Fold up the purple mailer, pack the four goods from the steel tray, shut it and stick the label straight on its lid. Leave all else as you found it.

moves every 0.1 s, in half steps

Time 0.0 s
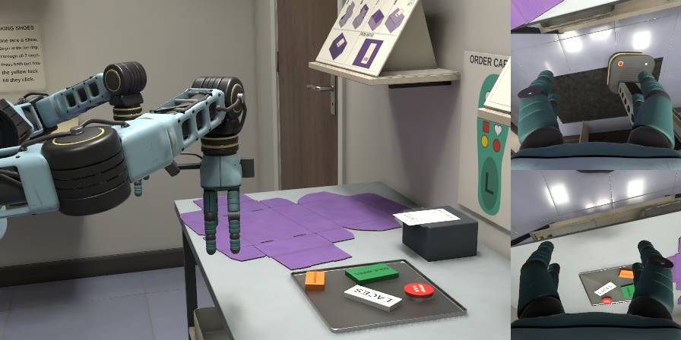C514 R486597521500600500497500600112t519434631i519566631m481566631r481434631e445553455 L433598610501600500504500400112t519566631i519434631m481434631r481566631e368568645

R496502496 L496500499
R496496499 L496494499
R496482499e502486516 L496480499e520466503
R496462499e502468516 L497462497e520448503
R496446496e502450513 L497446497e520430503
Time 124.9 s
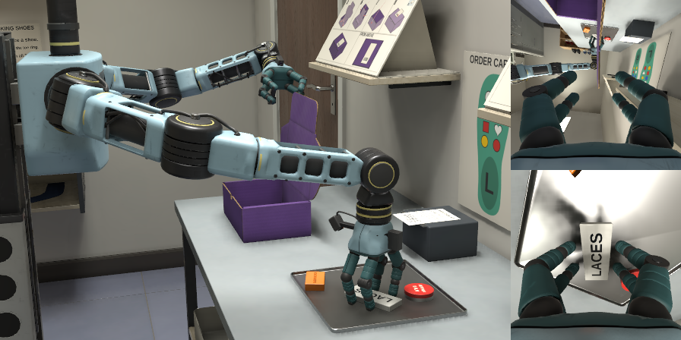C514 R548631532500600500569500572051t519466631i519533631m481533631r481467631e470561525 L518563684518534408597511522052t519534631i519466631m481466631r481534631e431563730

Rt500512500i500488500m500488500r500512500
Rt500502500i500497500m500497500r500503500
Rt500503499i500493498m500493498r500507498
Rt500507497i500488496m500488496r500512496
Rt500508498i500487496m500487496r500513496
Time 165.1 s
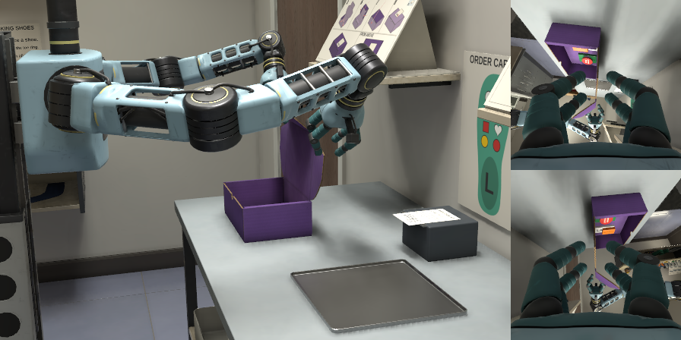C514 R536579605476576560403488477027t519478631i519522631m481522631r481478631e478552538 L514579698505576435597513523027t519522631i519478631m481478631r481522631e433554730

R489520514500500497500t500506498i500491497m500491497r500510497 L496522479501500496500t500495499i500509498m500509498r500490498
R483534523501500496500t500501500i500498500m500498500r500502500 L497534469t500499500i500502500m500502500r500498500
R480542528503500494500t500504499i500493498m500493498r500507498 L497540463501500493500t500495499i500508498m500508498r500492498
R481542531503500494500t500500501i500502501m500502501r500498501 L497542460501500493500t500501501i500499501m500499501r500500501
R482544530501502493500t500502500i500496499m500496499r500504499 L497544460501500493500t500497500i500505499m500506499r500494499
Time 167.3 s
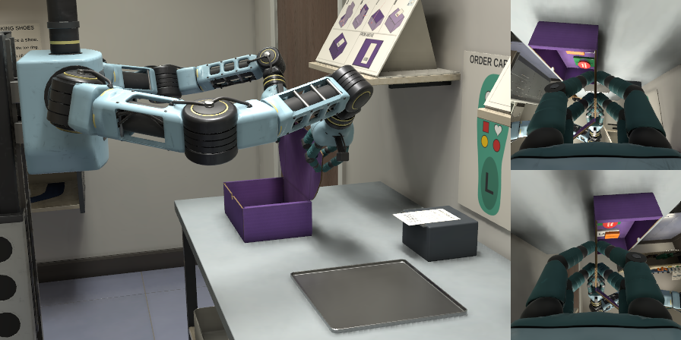C514 R533589612480576561403493477000t519494630i519507631m481507630r481493630e477557537 L515589689509576436597508523000t519506631i519493631m481493631r481506631e432560730

Rt500512494
Rr500517491 Lt500489494
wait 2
R486500497499522499500 L486500497501478499500
R473500496497544497500 L474500492504456499500
R462500496497562494500 L463498486506438497500
R455500498497568494500 L459498482506432494500
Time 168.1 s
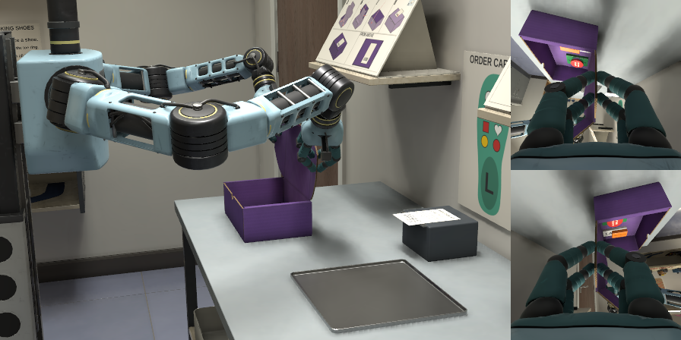C514 R530589612496578563400495500000t519493631i519507631m481507630r481493630e473557529 L512589688524578442589506545000t519507630i519493630m481493631r481506631e425561736

R453500502499570493500 L459500479506430494500
R455502506501570493500 L462502476504430493500
R455504509503570491500i500482490 L460502472503430491500
R453506510504570490500 L462504468501430490500
R452508515504570487500 L463506466500430489500
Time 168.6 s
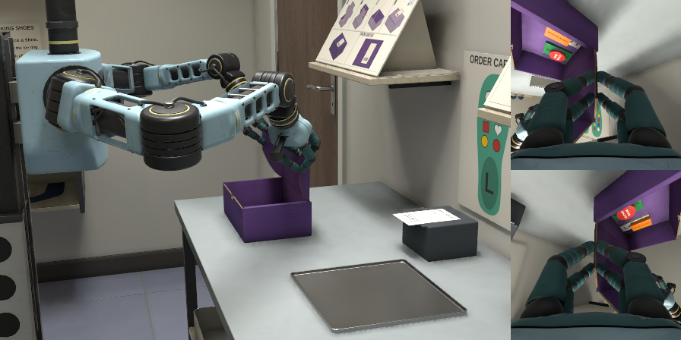C514 R522589613530577556412501547000t519493631i519506630m481507630r481494630e464555517 L506589683552577464558499581000t519507631i519493630m481493631r481506631e411559743

R454510519506570486500 L466508464500432486500
R455512520508568486500 L467510462498432484500
R459514522510566484500t500510496i500487494m500487494r500513494 L471512461497434483500t500491496i500512494m500515493r500485493
R463512523511558486500t500503499i500495498m500496498r500504498e536524543 L476512462497440483500t500497499i500504498m500505498r500495498
R471510524510548487500t500499500i500501500m500501500r500499500e540524551 L483510463497452486500t500501500i500499500m500499500r500501500
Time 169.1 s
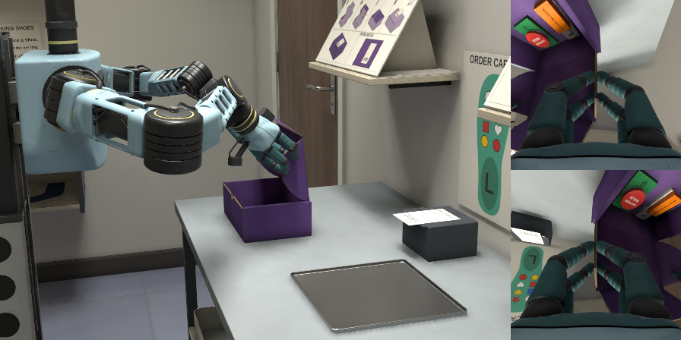C514 R514591616560570540441505580000t518492631i519507631m481508630r481492631e464557518 L500591677571570491517496599000t519507631i519492630m481493631r481507632e412562742

R478508523507532490500t500497500i500503500m500503500r500497500 L488508469498468490500t500503500i500497500m500497500r500503500
R485506521t500500499i500500499m500501500r500501500 L493506473t500500499i500500499m500499500r500499500
R487506519t500499500i500502500m500502500r500500499 L496504476t500502500i500498500m500497500r500500499
R489504517500498500500t500494500i500506500m500506500r500496499 L496504479500502500500t500506500i500494500m500493500r500505499
R489504514497494500500t500490500i500509500m500508500r500493499 L497506480501508501500t500509501i500491501m500491500r500508498
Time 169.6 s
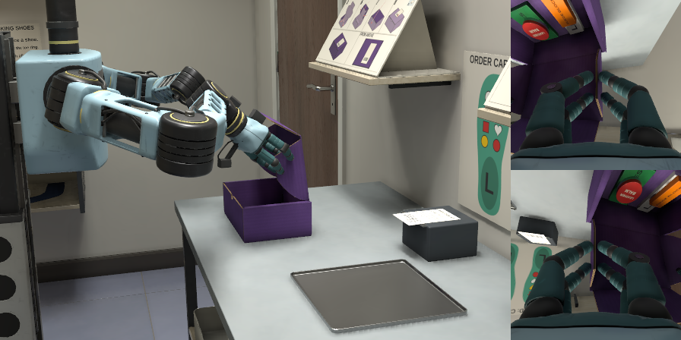C514 R512591620565567536449504586008t518487631i519512631m481512630r481485631e469560523 L500591672574567498507496600009t519513631i519488630m481487631r481516633e418565738

R489504514497490500500t500494500i500506500m500506500 L497506483501512501500t500506501i500495501m500494500r500504498
R490504513497488500500t500494500i500508500m500507500r500494499 L496504484503512503500t500506500i500493500m500493500r500505497
R490504513497488500500r500496498 L496504484501512501500t500504500i500495500
Rm500504501r500499499 Lm500497500
Lr500497499
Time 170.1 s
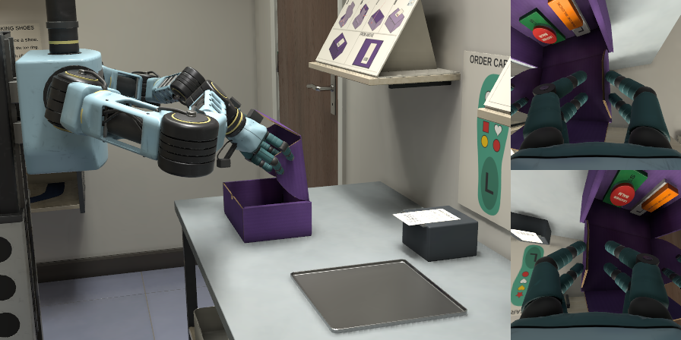C514 R510592622563567539443506582025t518479631i519521631m481520631r481473631e469560524 L499592669574567493514495599025t519521631i519480631m481479631r481527630e418566738

R497502503500498500500t500501500i500499500m500499500r500500499 Lr500495499
R497502500500498500500t500505499i500494499m500494498r500506499 Lr500493499
R497502500t500508498i500489497m500489497r500512498 Lr500492500
Ri500489496m500489496r500513497 Lr500490500
R497502500500496500500t500502499i500496499m500496499r500507499 L496502499503504500500t500503500i500497501m500497500r500493500
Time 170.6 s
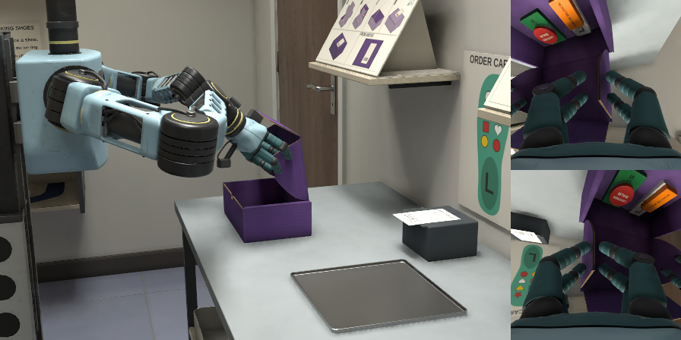C514 R510592622563567539443506582009t518486629i519511628m481511628r481478630e469560524 L499592669574567493514495599026t519521631i519479631m481479631r481524631e418566738

R496502499497484500500t500497501i500504501m500504501r500499500 L494502500504516501500i500497500
R494502497496470499500t500496501i500507502m500506502r500496500 L493504501506530503500t500505500i500495500m500495500r500498499
R494502494493460499500t500495501i500508502m500508502r500495500 L492504503506540503500m500496500r500498499
R494502492493454499500t500498501i500503501m500504501r500499500 L492502503507546501500t500505500i500494500m500494500r500501499e469480520
R496502490493450499500t500497500i500504500m500504500r500499500 L492502506507550501500i500496500r500501499e469476520
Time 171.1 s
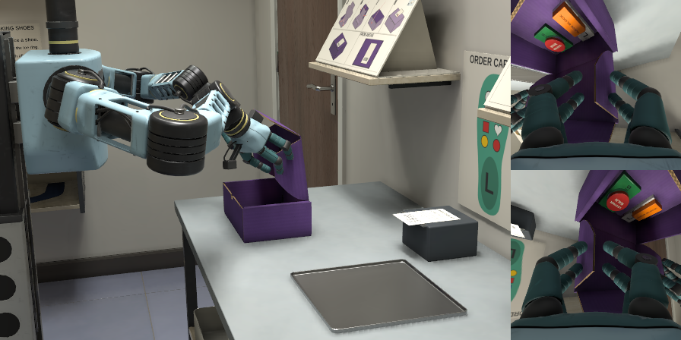C514 R509592622553568550426509567021t518481631i519518630m481518630r481471630e465558519 L498592670570569479536492593039t519528631i519473631m481473631r481528631e413563741

R498502487493446499500t500491500i500509500m500509500r500494500 L493502510507556501500t500505500i500494500m500494500r500502499
R498502484492440500500t500488500i500513501m500513501r500489501 L493502516507562501500i500496500r500501500
R503502480490434499500t500492501i500509501m500509501 L495500520509566503500t500505500i500495500m500495500r500503500
R505500477491432497500t500492501i500509501m500510501r500489501 L496498524509568503500r500502500
R510498473493432499500t500493500i500508500m500508500r500490500e506490506 L497498528509566503500t500504500i500496500m500496500r500503500
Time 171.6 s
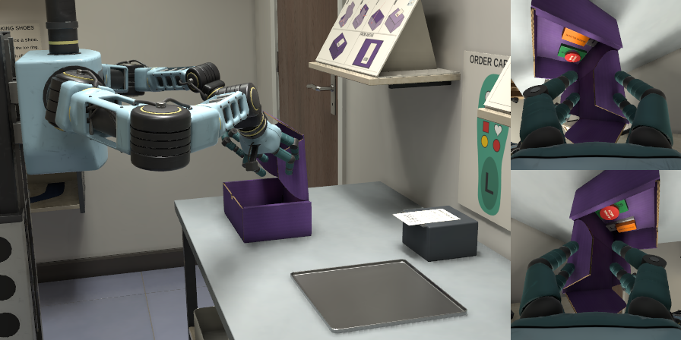C514 R510592618529572563405513530047t518468632i519531631m481531631r481457631e460555513 L497592673554572457571488569051t519534631i519467631m481467631r481535631e406558745

R512496470496442504500 L497496531503558506500i500497500
R515494467499458513500i500504500m500504500r500496500 L499494535494542511500t500502500i500497500m500497500r500501500
R517490466505484530500r500499500 L500490540482516524500
R518486462509508542500t500499500i500502500m500502500 L502488544473490536500t500501500i500498500
R521484459512526554500r500505500 L502486547468474544500t500501500
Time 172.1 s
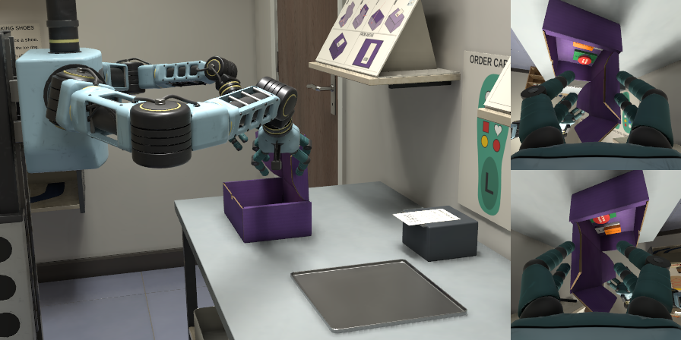C514 R513590612506573568401496513057t518463631i519536631m481536631r481451631e460553513 L497591680536573442583504556057t519536631i519464631m481464631r481537631e406557745

R522484460512534556500r500509500 L503484545465466547500
R525484471512538562500r500511500 L510484535462462550500
R525482486512540565500 L519482524461460554500t500501500m500499500
R528482497513542569500r500504500 L524482515460458556500
R528480503513544569500 L527480510460458556500
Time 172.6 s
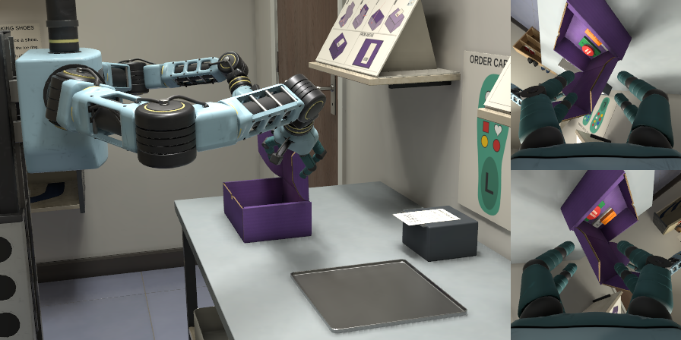C514 R519587608494567574419453536058t518463631i519537631m481537631r481462631e462554515 L500587686527567431556548568058t519537631i519463631m481463631r481537631e408557744

R528480503513544569500 L526480508460456556500
R525480503513544566500t500499500i500501500m500501500 L526480508460456556500i500499500r500501500
R525480503515542568500 L524480510460456556500
R525480503515544568500 L524480510458456557500
R527480501515544568500 L524480510458456557500
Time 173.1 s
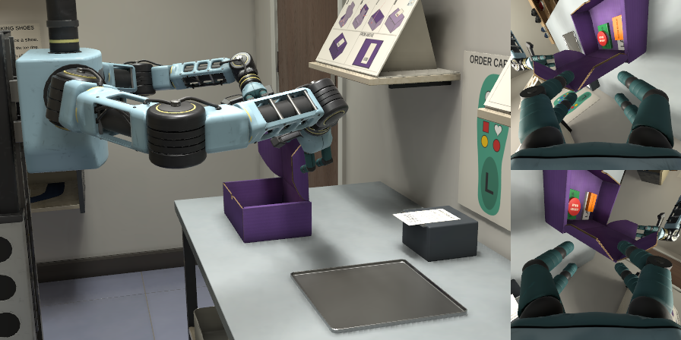C514 R525582609488555582464420548059t518462631i519538631m481537631r481462631e465555518 L506582688526555421510580559059t519537631i519462631m481463631r481538631e413558742

R525480503513544569500m500501500 L524480510458456557500t500501500m500499500
R524480501515542568500 L524480510460456556500
R523482503513540564500 L521482507461460551500
R516488501510528544500 L514488506472472534500
R507494501504516524500 L506494503485484519500
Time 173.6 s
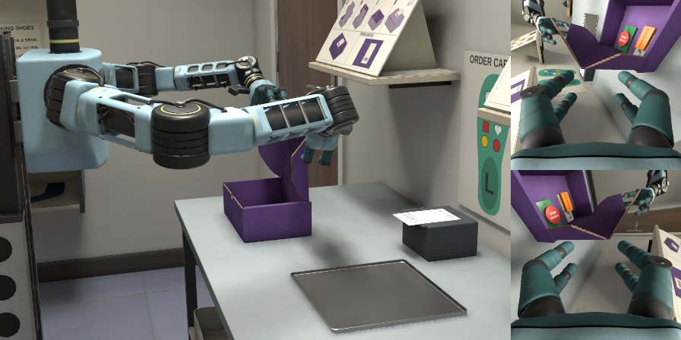C514 R530578609489544589513411545059t518462631i519538631m481538631r481462631e467555520 L511578690530544415468588534060t519538631i519462631m481462631r481538631e415559741

hold
R496500499
hold
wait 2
R496500518 L501502479500500500500
R493500538500498500500 L505502458
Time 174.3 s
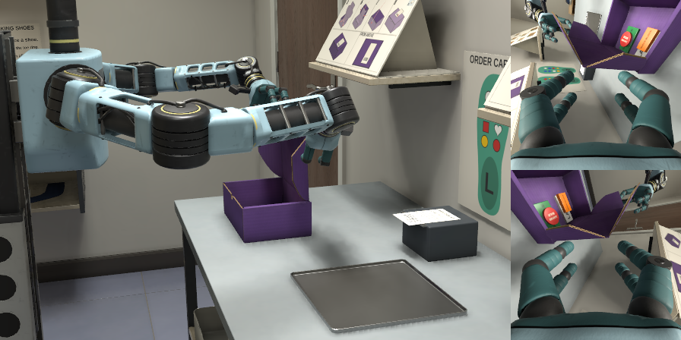C514 R530578610490543590515412544059t518462631i519538631m481538631r481462631e467555520 L512578690531543415466588533060t519538631i519462631m481462631r481538631e415559741

R481502548 L498502442500498500500
R468504547e519502524 L485504438
R457506541e510502513 L474506438500498497500
R451506539501500496500e507502510 L470510439501500493500e506506497
R451510536503500491500 L466516447503500483500
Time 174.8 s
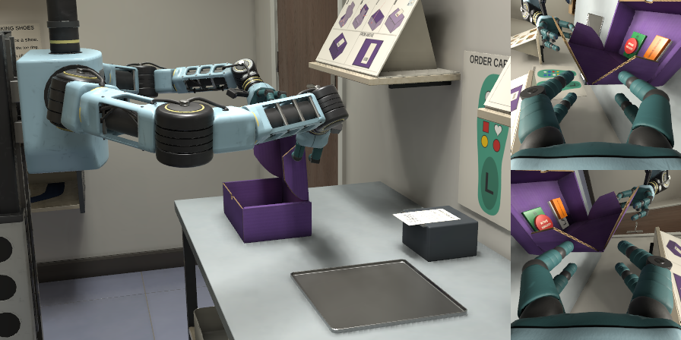C514 R525579619489543589515412545060t518462631i519538631m481538631r481462631e468555521 L510579678532543416467588533060t519538631i519462631m481462631r481538631e414560741

R452516532505500483500 L461520457505500472500
R452522520507500473500 L456526468508500463500
R449524509510500465500 L450526476509500456500
R449524498511500457500 L447528482511500452500
R449526492511500455500 L446532484511500449500
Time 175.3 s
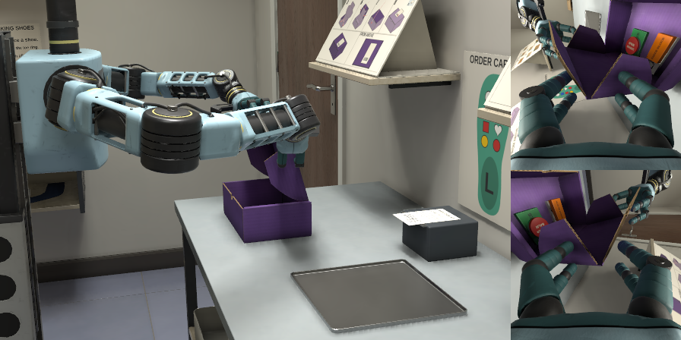C514 R517582623496541591501409541059t519462631i519538631m481538631r481462631e462557516 L503583672541540418486592537061t519538631i519461631m481462631r481538631e405561744

R450530491511500455500t500499500 L448536485511500449500
R452532492511500455500 L450540488512500450500
R455534492511500455500 L452542489512500450500t500500499
R456538491512500453500 L455544492512500450500
R457540489512500453500t500500501 L455548495512500448500
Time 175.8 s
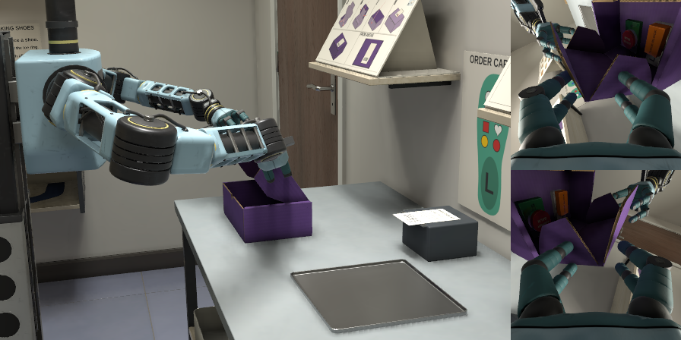C514 R507588621508532594469411533060t519461631i519538631m481538631r481462631e453559508 L493590669554529421520587546062t519538630i519460631m481462631r481538631e393563746

R460542489512500453500 L456552499512500448500i500503500
R462544488511500455500 L459554505512500448500t500500501
R464546485509500453500 L462554510511500452500
R469548481509500453500 L472540512508500466500i500504500
R471546478511500455500t500502500 L482524510
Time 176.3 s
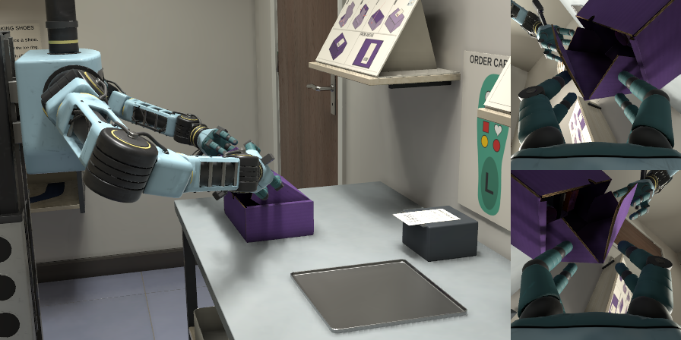C514 R500596618517521596442423527061t519460632i519538631m481538631r481462631e445564505 L486599669561516423547571552062t518538631i519460631m481462631r481538631e383571744

R480536480508500466500 Li500505500
hold
hold
Li500505500
hold
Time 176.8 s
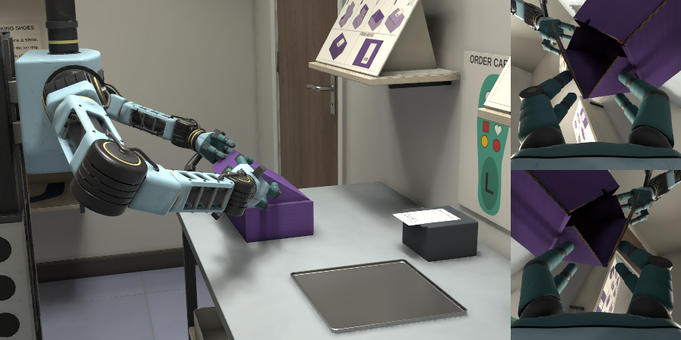C514 R498600616519514597431431524060t519462632i519538631m481538631r481462631e441568504 L485600669562515423549569553061t518538631i519461631m481462631r481538631e382571744

hold
L487492516t500504500i500501500m500496500r500504500
Rt500500499 L482476530504502499500t500505500
L483452537523512497500t500504500i500499500
L493432533547522495500t500501500i500497500
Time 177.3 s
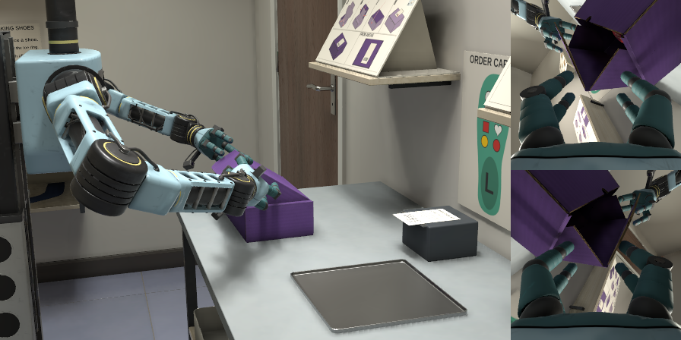C514 R498600616519514597431431524060t519462631i519539631m481538631r481462631e441568504 L484597673561517422550568554065t518542631i519462631m481459631r481541631e381566745

L502428518565530494500
L507436501575532495500t500499500
L510448482578532495500
L512458465579532496500i500499500
L515462453581530495500
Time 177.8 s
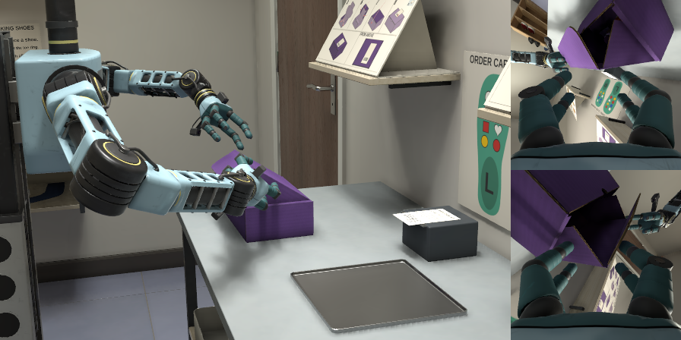C514 R498600616519514597431431524060t519462631i519539631m481538631r481462631e441568504 L484586672544553427566537566067t518542631i519459631m481459631r481542631e390559747

L515466445581530495500t500499500i500502500m500501500r500498501
L515474436581532495500i500500499r500499501
L513484429581532495500i500501500r500498500
Ri500498501 L513496423579534494500t500496500i500506500m500506500r500493500
L512504419579534494500t500499500i500501500m500500499r500500499
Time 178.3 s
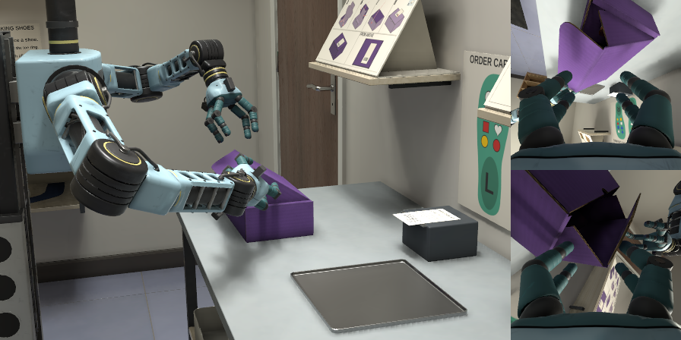C514 R498600616519514597431431524061t519462631i519539631m481538631r481462631e441568504 L488582660532584457581499559063t518540631i519461631m481460631r481539631e421560738

L512508416579534496500t500495500i500507500m500507500r500494500
L509512411579534496500t500500499i500499500m500499500r500502500
L499528398574532496500t500501500i500498500m500499500
L489540391565530497500t500502500
L485536415545520497500r500501500
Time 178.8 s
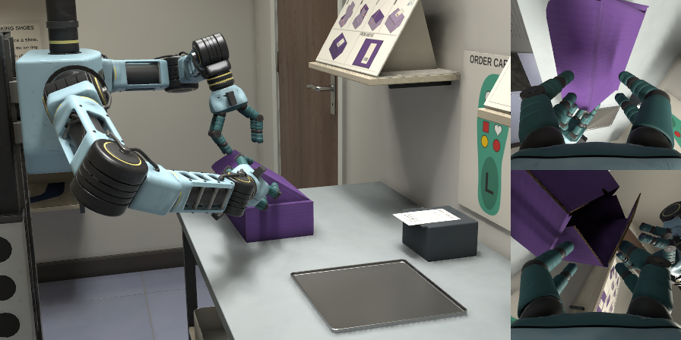C514 R498600616519514597431431524061t519462631i519539632m481538631r481462631e441568504 L490586642528596499591474531061t518539631i519462631m481462631r481539631e448551712

L487522451
Ri500497499
L494504497
hold
Ri500497499
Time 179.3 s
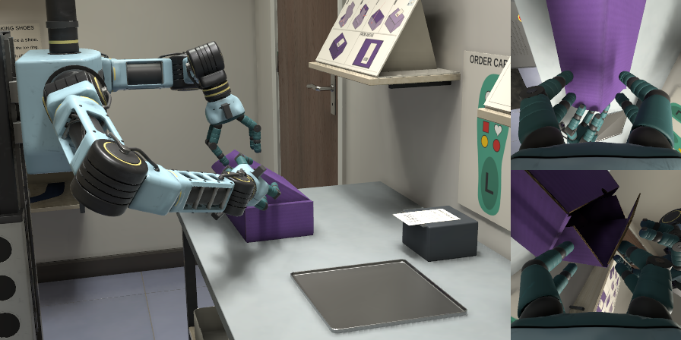C514 R498600616519514597431431524060t519462631i519538631m481538631r481462631e441568504 L489589636529595508592470524062t518539631i519461631m481461631r481539631e452550704

L497508500499500504500
Ri500497500 L500518503496500510500
R494496492t500496500i500501500m500504500r500496500 L500530506495502517500
R494484477i500502500 L501536507493500521500
R509472459496500507500t500494500i500506500m500506500r500493500 L501532507495500520500
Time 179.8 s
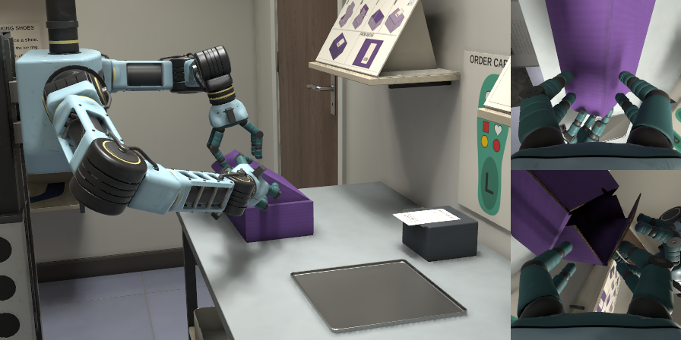C514 R498600615519514597431431524064t519459631i519540631m481540631r481460631e441567504 L490593636522597506594477524062t518539631i519461631m481461631r481539631e451552704

R536464443487498519500i500506500r500495500
R569468450481496531500 L497510503
R597482475475494537500
R616498502474494541500i500501500
R623508520471496541500
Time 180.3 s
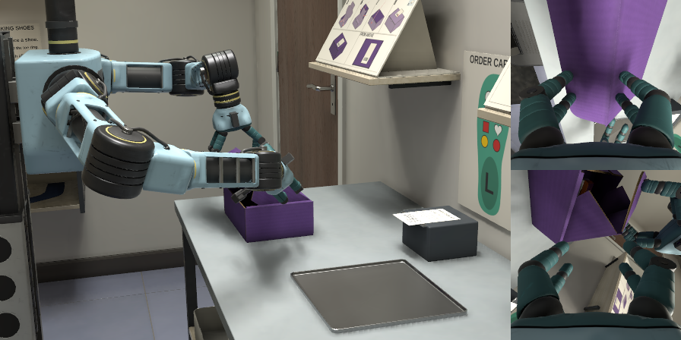C514 R512595608512529595444423530073t519456631i519545631m481544631r481455631e447563505 L490595637516599504595483524062t518539631i519461631m481461631r481539631e451554704

R618516534469496543500t500501500i500499500m500499500r500501500
R602526550469496543500 Lt500499500
R585536564469496543500t500503500i500496500m500496500r500504500
R574544576471496541500t500507500i500489500m500489500r500510500
R560552581472496540500t500504500i500495500m500496500r500504500
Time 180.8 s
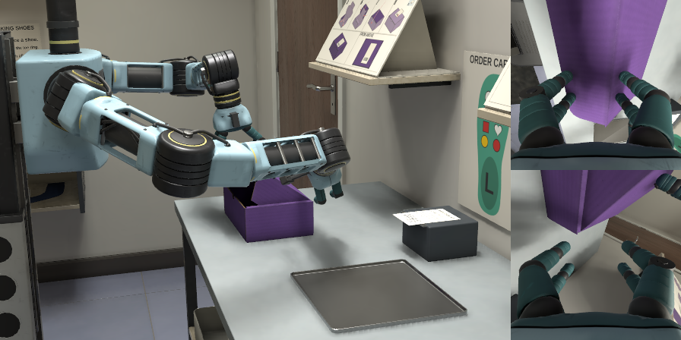C514 R533601617496549587466417545066t519459631i519541631m481540631r481459631e469567526 L490595637516599504595483524062t518539631i519461631m481461631r481539631e451553704

R546562582474496538500t500510500i500486499m500486499r500514499
R521576582476498533500t500501500i500500501m500501500r500501500
R494592581480498526500i500502500r500498500 Lm500501500
R474590570485498519500
R464568548
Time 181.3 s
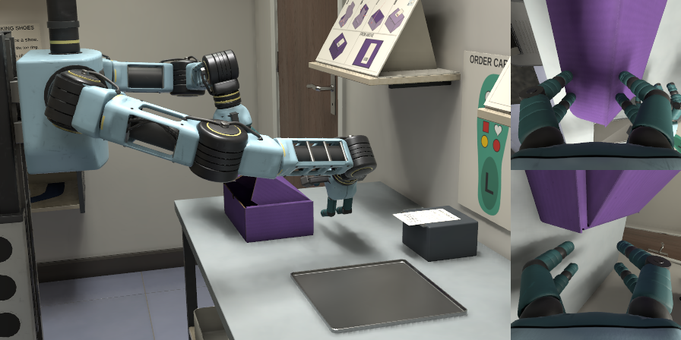C514 R539617633481559578483420557058t519463631i519537631m481537631r481463631e479569553 L490595637516599504595483524062t518539631i519461631m481461631r481539631e451553704

R462542527i500501500 L499506501501500493500
R459520510 L503514503504500484500
R465510502 L509520503505500477500
L516522504505502480500
L521520507503500489500i500501500
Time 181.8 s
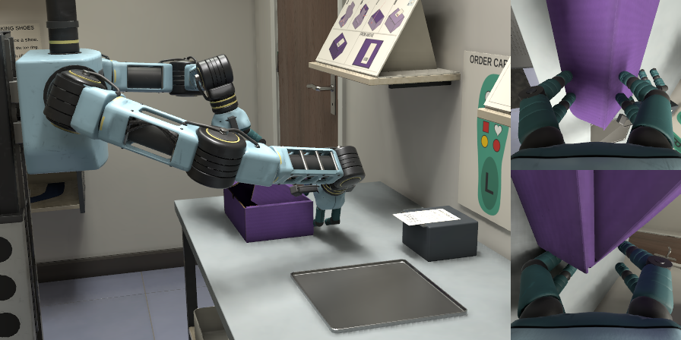C514 R533622636480561577484420559060t518462631i519538631m481538631r481462631e478572552 L491597637526596507593474524063t518539631i519460631m481460631r481539631e451554705

L526516508501500499500
R490500502 L528514508499500507500m500502501
Rt500499501 L528512508496500513500
L528512508493500518500i500503500
L527514507493500521500m500504500
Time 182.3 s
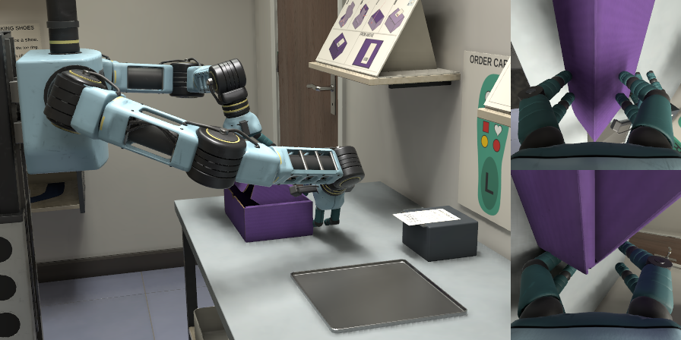C514 R533622636480561577484421559060t518462631i519538631m481538631r481462631e478572552 L497600639521598506595478524063t518539631i519459631m481459632r481539631e451555704

L523514505495500520500
Li500504501m500505500
hold
Rt501500500 Lt500501500i500505500
Lm500505499
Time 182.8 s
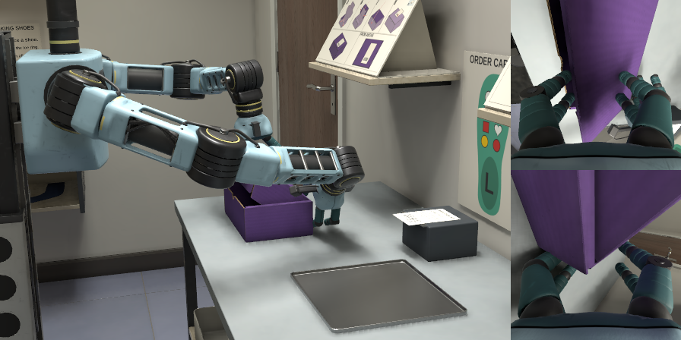C514 R533622636480561577484421559060t518461632i519538631m481538631r481462631e478572552 L500601639512599503596488524063t518539631i519460632m481460632r481539631e452555702

Lm500505499
Lm500505499
Rt500500499
L497504500500500497500
L490512499503500489500t500499500m500504500
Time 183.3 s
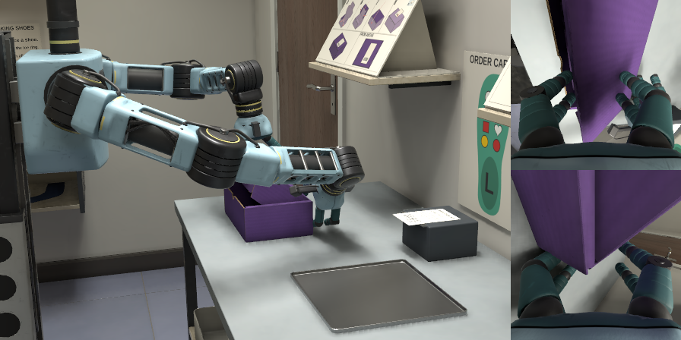C514 R533623636480561577484421559060t519462631i519538631m481538631r481462631e478572552 L500601640513599503596487524062t518540631i519461631m481461631r481539631e452555702

Ri500501501 L483524497505500477500
L474532495508500469500
L470536493507500467500t500500501i500501500m500502500r500501500
L469528492503500489500
Rt500501501 L473518490496500513500t500503500i500498500m500498500r500503500
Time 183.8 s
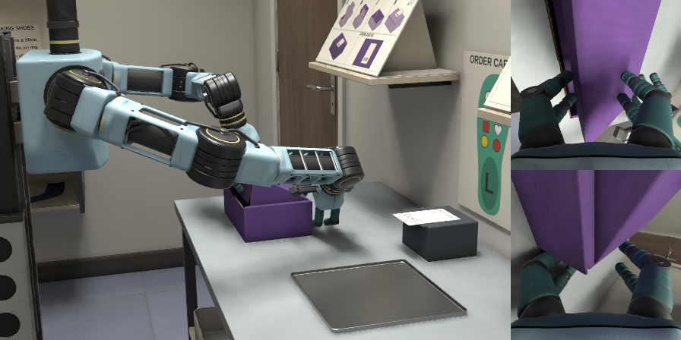C514 R533623636480561577484421559061t519461631i519539632m481538631r481462631e478572552 L497606639528596507593471523065t518543632i519461631m481461631r481543631e450557705

L476510490492500534500i500497500m500498501
Ri500499499 L477508492489500543500t500503500i500494500m500495501r500503500
L474520492489500540500i500495500m500496500
R494496497 L473534493492500534500m500496500
R500476492 L477540495495500523500i500498500
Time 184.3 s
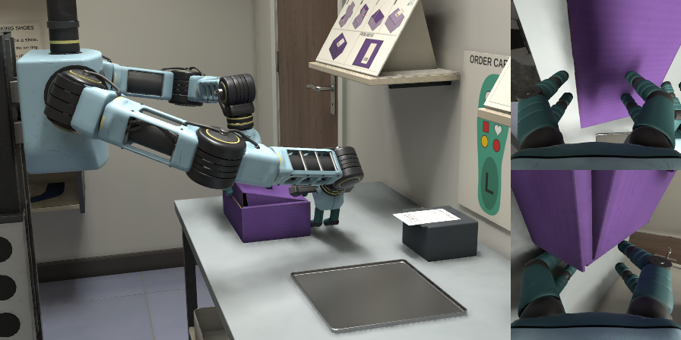C514 R533622636480561577485420559059t519462631i519538631m481538631r481462631e478572552 L492609637504600501597496525078t519548631i519455631m481455631r481548631e451560703

R506450486m500499500r500501500 L482534496t500498500i500503500m500503500r500495501
R511430480 L489522497t500493500i500509500m500509500r500489501
R513420479i500499500 L490512499t500489500i500516499m500515499r500483500
R515416479 L493496501t500490500i500512499m500512499
R515418479501502499500t500505500i500495500m500495500r500505500 L494482500t500496500i500503500m500503500r500492500
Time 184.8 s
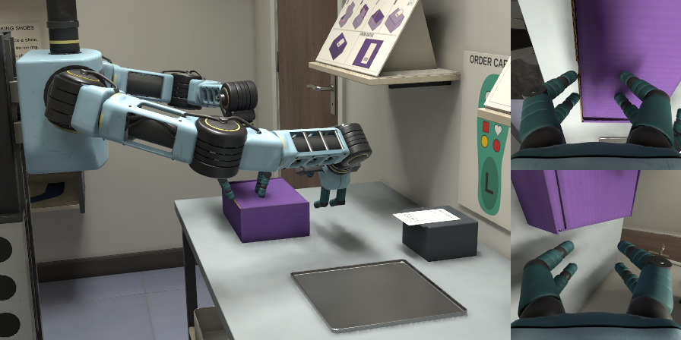C514 R536609632480561577485420559058t519463631i519537631m481537631r481463631e479566549 L491612637501600500597499525054t519538631i519468631m481468631r481535631e451562703

R515436470508510494500i500495500 L496470501t500501500i500496500m500496500r500500501
R515458462517520486500t500505499i500495500m500495500r500505500 L497464503i500492500m500492500r500506500
R515474456524530481500t500505499i500492499m500492499r500508499 L506466517497500503500t500505500i500491500m500490500r500509500
R517482452525536480500t500501500i500498500m500498500r500502500 L519472538494500503500t500501500i500496500m500495500r500504499
R517484452525540483500 L527478558493500504500
